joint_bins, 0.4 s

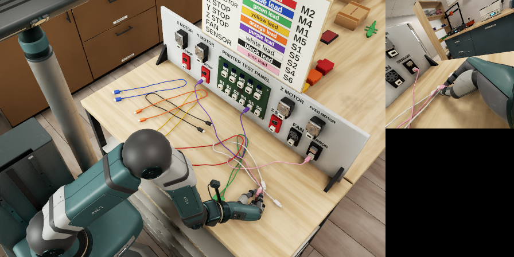R joints -62 42 129 -62 76, 298 521 25, -18 90 -40, 98 19 -1, 3, tips 16 29 126, 17 50 125, 6 44 64. Torso joints 610. Base. Camera 525 27 1009, -45 42 -78, 69 72 -1

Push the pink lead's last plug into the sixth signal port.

116 116 104 164 128 0 127 123 131 127 133 130 128 128 129 128 128 128 128
